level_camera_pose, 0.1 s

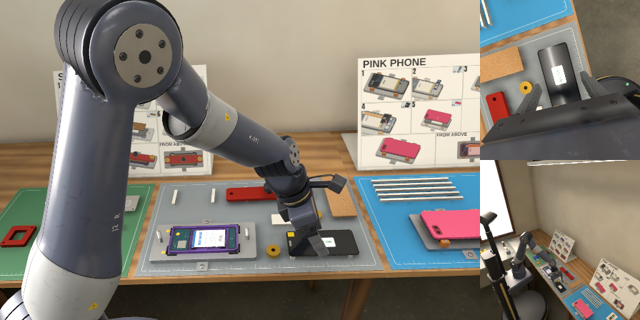R 140 556 476, 42 91 -1, 0 -1 -100, 80. Base. Camera 596, -3 60 80, 100 4 0
R535639369542591499500499400080 B500500500

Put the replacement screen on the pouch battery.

R536640369542591499499499400080
